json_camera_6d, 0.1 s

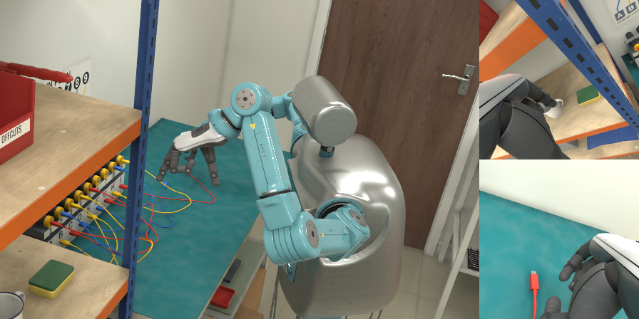R -208 -3 2363, -29 90 33, -64 -44 64, 14, tips 17 27 106, 17 67 107, 6 44 75. L -108 40 1345, -14 88 46, 99 8 14, 72, tips 15 12 123, 16 -105 124, 6 -44 74. Base. Camera 1938, 14 -88 -46
{"right": {"position": [-0.208, -0.003, 2.363], "rotation": [-0.715, 0.024, -0.699, -0.637, -0.437, 0.635], "gripper": 0.014, "thumb": [0.017, 0.027, 0.106], "index": [0.017, 0.067, 0.107], "middle": [0.006, 0.044, 0.075]}, "left": {"position": [-0.108, 0.040, 1.345], "rotation": [-0.086, -0.472, 0.877, 0.986, 0.084, 0.142], "gripper": 0.072, "thumb": [0.015, 0.012, 0.123], "index": [0.016, -0.105, 0.124], "middle": [0.006, -0.044, 0.074]}, "base": [0.000, 0.000, 0.000]}

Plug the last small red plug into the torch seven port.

{"right": {"position": [-0.210, -0.006, 2.362], "rotation": [-0.536, 0.227, -0.813, -0.821, -0.364, 0.439], "gripper": 0.014, "thumb": [0.017, 0.027, 0.106], "index": [0.017, 0.067, 0.107], "middle": [0.006, 0.044, 0.075]}, "left": {"position": [-0.108, 0.041, 1.345], "rotation": [-0.086, -0.472, 0.877, 0.986, 0.083, 0.142], "gripper": 0.072, "thumb": [0.015, 0.012, 0.123], "index": [0.016, -0.106, 0.124], "middle": [0.006, -0.044, 0.074]}, "base": [0.000, 0.000, 0.000]}
